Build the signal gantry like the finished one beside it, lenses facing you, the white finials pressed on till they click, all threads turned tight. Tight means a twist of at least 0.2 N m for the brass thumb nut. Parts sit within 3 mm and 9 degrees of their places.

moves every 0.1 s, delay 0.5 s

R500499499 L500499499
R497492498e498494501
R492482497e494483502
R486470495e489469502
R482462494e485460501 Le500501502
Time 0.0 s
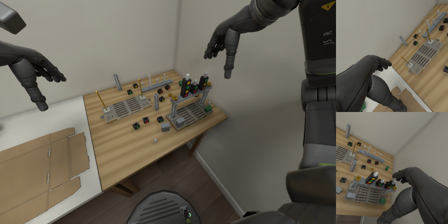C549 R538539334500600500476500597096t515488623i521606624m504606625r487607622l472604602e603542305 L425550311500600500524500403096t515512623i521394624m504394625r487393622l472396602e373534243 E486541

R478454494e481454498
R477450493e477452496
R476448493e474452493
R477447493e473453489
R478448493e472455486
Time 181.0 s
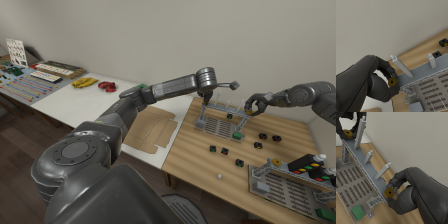C546 R595604346494600503502498600013t508534622i524563624m507561623r490540563l479539557e609550244 L547603368507600500464502407015t517468624i524439624m506437624r490460563l479461557e459577344 E540543

R496498502500540500500t508496502m501507503l500501499e473494527 L501498502500540499500t496491498i500501500m500503499l500499498
R496499502500539500500r500501502l500501502e471501528 L500499502500539499500t496492498i500500501
R497499502500528500500m500501500r500500504l500500503e477502521 L500499502500528498500r499499499l500499499
R497499501500513500500r500500504l500500504 Lt495492498m500503499l500499499
Rr500500503l500499503 L501499501t495494498i500500499m500502499r500499499
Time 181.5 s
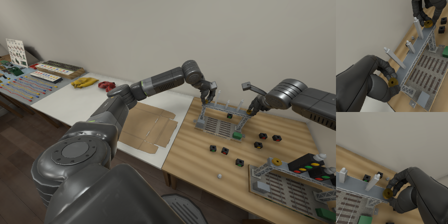C546 R596603346497600507564497576008t507536622i524562625m506555623r490540559l479539553e606542248 L547603368505600495413502450016t517469624i523439624m506438625r490460559l479460553e448574344 E540543

Rr500500502 Lt495495498r500499500
Lm500501499l501500501
R500499499r500500501 L500499499500500500500t495492498i500501500m500503499
hold
hold
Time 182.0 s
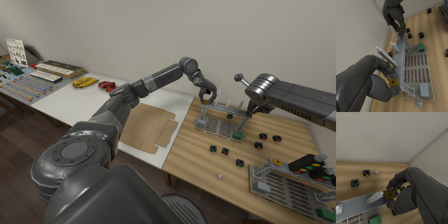C546 R595603346500600508591497541018t510529625i524562626m506561625r490541562l478540556e596540257 L547603368504600493400503494018t517470624i524438625m506437625r490458557l478458551e451573345 E540543

Lr500499499l500500499
R500499499500500500500 L500499499
hold
hold
hold
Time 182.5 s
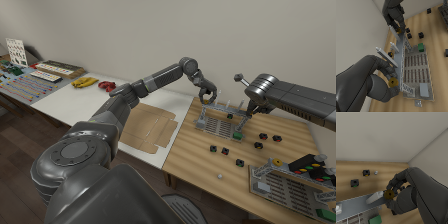C546 R595603346500600508591497541018t511528625i524562626m506561625r490541564l478539558e596540257 L547603367504600492400503494018t516470624i524438625m506436625r490458557l479458552e451573344 E540543

R500499500500498500500t503504500 L501499501500498500500t498494498m500503499
R501499501500497500500t501501500i500499500 L501499502501496500500t499498500m500501500
R501499501499496500500t500499500i500501500m500501500 L501499502501495500500t500501500i500499500m500499500
R500499500499493500500i500502500m500502500 L501499501501492500500i500498500
R501499500500478501500t501499500i500503500m500503500 L501498501500478501500t499501500i500497500m500498500
R501498499500463501500t501498500i500503500m500503500e525500476 L501497499500463501500t499501500i500497500m500497500
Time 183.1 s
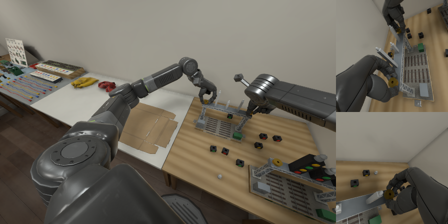C546 R595603346500600508591496541018t511528625i524562626m506561625r490541564l478539558e596540257 L547603367504600493400503493018t515470624i524438625m506436625r490457556l478458551e451573344 E540543

R503498498500455500500t501496500i500505500m500505500 L501497498500455500500m500497500
R502498499500453500500t502498499i500503500r500500501l500500501 L500497497501453499500t500501499
R501499500500456500500t503500499r500500502 L500499498500456500500t500500499
R500498500501459500500t503502500l500500502 L500499498500459500500
R499499499501461501500 L500499498500462500500
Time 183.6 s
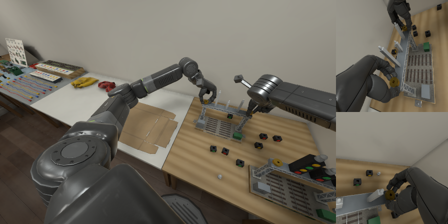C546 R595603346499600507584497555022t511526625i524564626m506563625r490541564l478539558e599540254 L547603368504600494403503477022t516473625i524436625m506435625r490457556l478458551e449573344 E540543

R499500498500462501500 L500499497500462500500
R499500498500462500500r500499500l501500500 L500500497500462501500
R500499499500461499500 L500500497500460501500e539501497
R501499500500460500500 L500500498500460501500
R501499499501469500500 L500500498500470501500r500501501l500500501
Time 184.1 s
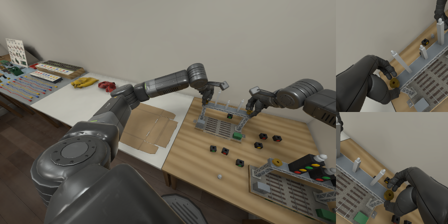C546 R595603347495600504521497598029t514524624i524568626m506568625r490541565l478539559e609546244 L547603368508600498446503416027t515475624i524434625m506432625r490457556l478458551e453574344 E540543

R499500498501485500500 L500500498500486501500i500499500r500502503l500502504
Lr500501503l500501503
hold
Lr500502504l500500502
R500499499500501500500t500505500i500495500m500496500 L500499499500501501500t500498500i500502500m500503500r500502507l501502506
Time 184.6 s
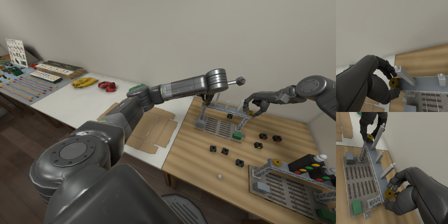C546 R595603347493600499456498590028t515525625i524568626m506568625r491540566l479539559e604556250 L547603368508600504512503401026t515474624i524434625m506432625r490457556l478458551e469576343 E540543

R500499499500505500500m500495500 L500499500500505500500t500497500i500503500m500504500r500501506
R499499498500511500500t500504499i500498500m500499500 L499499499500512500500t500497500m500504500l501501503
R499499498500524499500t501514496i499494498m500495498r499501498l500500499 L498499499499524500500t500501500i500501500m501500500
R499499498500534500500t502520494i498491497m500493497r500500497l500500497 L499498499500533500500t501494499i499501500m500502499r500500499l500499499
R499498499501538500500t504521493i498490497m500492497r500500497l501500497 L499498500500538500500t501492499i499502500m500503499r500500498l500499498
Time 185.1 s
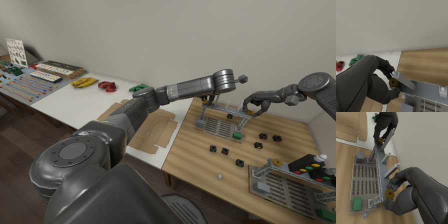C546 R595603346493600499445497583028t515525625i524568626m506568625r491540566l479539559e601557252 L547603368506600505524503403027t515474624i524433625m506432625r490459560l478459554e473577342 E540543

R500498500501538500500t506516495i499492497m500495498r500500497 L499499500500538500500t501490498i499503499m499504499r500500497e466494503
R500498500501538501500t508514496m499497499r500500497l501501497 L500498501500538499500t500490498i500504499m500505499l500500498
R499497500501539501500t510511497i499494498m499499499r500500497 L500498502500538499500t499488497i500505499m500506498r500499498
R498497500501539501500t512507499i498496499m500502501r500500497l500500498 L500498502500538499500t499487496
R496497501500540500500t508502500i499498500m500504501r500501497l500500498 L500498501500539499500t499485496r500499499l500500499
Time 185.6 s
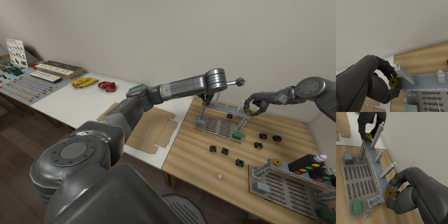C546 R595603346493600500472498596017t512531624i524564625m506563624r490540564l479539558e607555246 L547603368507600502494503400022t515473624i524436625m507436625r490460566l479461559e465576343 E540543

R494497501500540500500t508504500i499497500m500501501 L500498501500540499500t499484495i499504499m500505498r500500498l500499498
R492497501501540501500t509496502i501501501m500501502r500500506l500499505e477493526 L501498501500539499500t499483495m500506498
R492498501501539501500t513494503e474495527 L500499501500538499500t499481494i499505498r500499498l501499498
R495499501500526500500t513494502 L501499501500526499500t499481494i499506498m500507497r500499498
Rt512499501 Lt499480494i499507498m499508497r500499498l500499498
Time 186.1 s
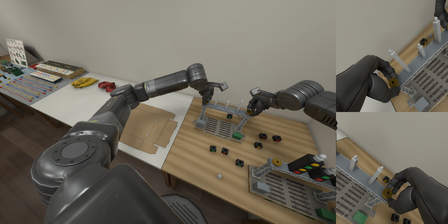C546 R596604346495600505537497593013t507534623i524563625m506560623r491540560l479540554e609546244 L547603368506600497433502426019t516472624i523438625m506438625r490459562l478461557e450574344 E540543

Rt508502500r499500502l500500501 Lr499499497
Lt499481494l500499498
R501499499t503505499 Lt498483495i499507498m500506498
Rt501505499 Lt498484495i499506498r500499499
R500499499t500506499 L500499499500500500500l500500499
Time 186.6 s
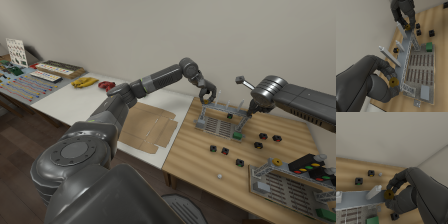C546 R595603346499600508584497554021t514527625i524563626m506563626r491540564l479539558e600542254 L547603368504600494402503479018t517471624i523437625m507438625r490458560l479459554e449573344 E540543

Rt500507498
Rt499508498 Lr500500499
Rt499508498
Rt499509498m501500499
R502499499500499500500t499505498i499503500m501504499 Lt499490497i500504499m500504498
R502499499500498500500t498503498i499505500m501506499 L501499500500498500500t500498500i500501500m500501500
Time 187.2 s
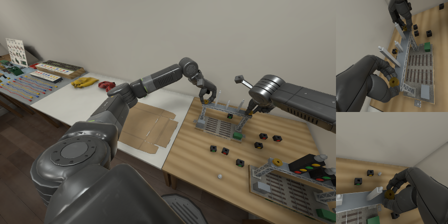C546 R595603346499600507585497552022t519526625i524563626m506563626r490540566l479539559e599543255 L547603368504600494402503481018t516470624i523437625m506438625r490457557l478458551e449573344 E540543

R503499500501496500500t498502498 L501499500500496500500t500501500i500499500m500499500
R503499499501495500500m500502500 L501499500500495500500t500501500i500498500m500498500
R503498499500490500500 L501499500500489500500t500501500i500498500m500497500
R503497499500475500500t498503499 L501498499500474500500t500502500i500497500m500497500e499504499
R503497499500460500500 L501497498500459500500i500499500
R504497498500455500500t497504499e520505478 L501497497500455500500t500501499
R503498499500457500500e513503484 L501498497500457500500t500500499
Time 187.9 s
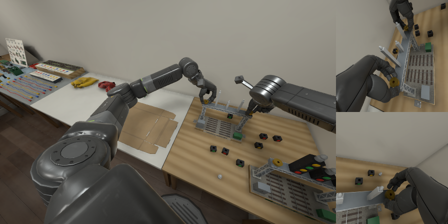C546 R595603346499600507583497555026t517527624i523568626m507568625r490540566l479539559e600543254 L547603368505600494402503478020t516472625i524437625m506438625r490457556l478458551e449573344 E540543

R501498501501459500500 L500499498500459500500m500499500r500500501
R499499500501459500500t499503500 L499500498501459500500t500499500
R498499499501460501500 L499499498501460501500
R499499499501461501500 L500499497500461501500
R500499499500460500500t500502500 L500500498500460501500
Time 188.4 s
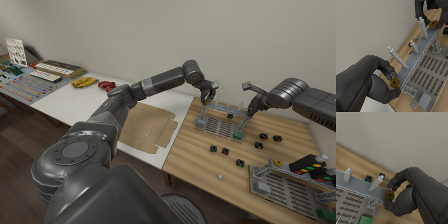C546 R596603346496600505548498588028t515526624i523568626m507568625r490540566l479539559e608544246 L547603368507600496424503435026t516475624i524434625m506434625r490457556l478458551e449574344 E540543

R501500499500460500500t500501500 L501501498500460501500i500499500m500499500r500501501l500501501
R500499499501471500500 L500500498500472501500r500502504l500502504
R499500499501487500500t501499501 L500499498500487501500l500501503
Li500499500r500501504l500500503
Rt501498501 L500499498500500500500t500499500r500500502l501500502
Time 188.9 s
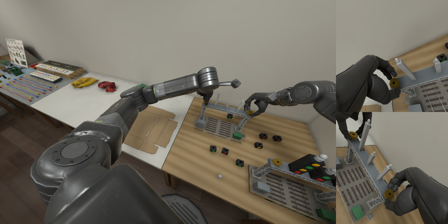C546 R595603347493600501481497598026t514528624i523568626m507568625r490540566l479539559e609553245 L547603368508600502485503401026t516475624i524434625m506433625r490457557l478458551e462577343 E540543

Ri501500500
Rt501499500 L500499499
R500499498500501500500t500504500i500495500m499496501 L500499499500502500500t499497500i500503500m500504500r500501504l501501504
R500499498500505500500 L499498499500505500500t500496500i500504500
R500499498500513500500m500495500 L499498499500513500500t500501500e486496504
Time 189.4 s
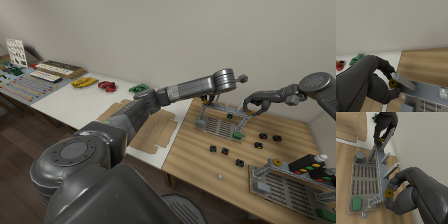C546 R595603346492600499444497583026t514527625i523568626m507568625r490540566l479539559e601557252 L547603368506600505525503403027t515475624i524433625m506433625r490459561l478460554e474578341 E540543

R499499498500525499500t501509497i499495498m500498498r500500499l500501499 L499498499500525500500t501486496i499505498m500505497r500499500l500500499
R499499498500534499500t502513496i499495498m500497498r500500497l501500497 L499498499500534500500t503472490i498511496m500511495r500500497l500500497
R499499498500538500500t502509497m500499499l501501497 L499498500500538500500t503470489i498511496m499512495
R500498500501538501500t504510498i499495499r500500497e507477491 L500498501500538499500t503467485i498514495m499515493r500500497l501500497
R500498500501538501500t505515496i499492498m500497499r500500497l501501498 L500498502500537499500t503465483i498516494m499516492r500500497
